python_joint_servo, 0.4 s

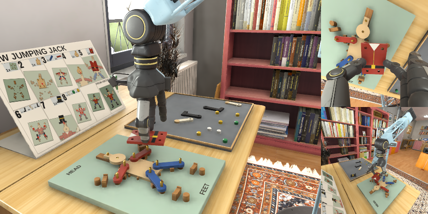R joints -28 65 -51 91 60 54 70, 789 -60 110, 0 -1 -100, -42 -91 0, 46, tips 0 -35 176, 30 101 174, 0 34 178, -30 98 175. Torso joints 662. Base. Camera 931 579 421, -25 -90 -35, -96 28 -1
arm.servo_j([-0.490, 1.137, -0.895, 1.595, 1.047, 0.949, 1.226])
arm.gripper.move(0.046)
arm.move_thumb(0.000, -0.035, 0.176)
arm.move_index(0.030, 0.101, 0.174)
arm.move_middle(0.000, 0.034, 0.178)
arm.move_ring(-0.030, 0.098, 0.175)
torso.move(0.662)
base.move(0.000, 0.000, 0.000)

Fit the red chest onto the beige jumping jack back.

arm.servo_j([-0.547, 1.223, -0.923, 1.493, 1.098, 0.996, 1.638])
arm.gripper.move(0.031)
arm.move_thumb(0.000, -0.029, 0.174)
arm.move_index(0.030, 0.107, 0.170)
arm.move_middle(0.000, 0.024, 0.176)
